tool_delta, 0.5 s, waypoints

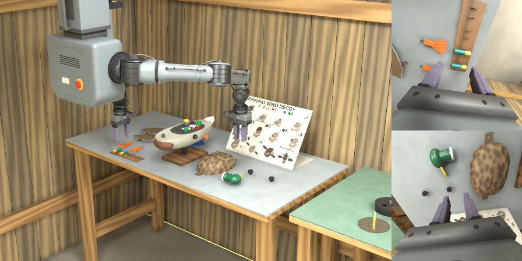R 195 959 2585, 0 100 0, -74 0 67, 33. L -392 1050 2868, 0 100 0, -64 0 -77, 65. Base. Camera 1941, 0 34 94, 100 1 0

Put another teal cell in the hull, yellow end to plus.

R500500500 L473513520500500500500 B500500500
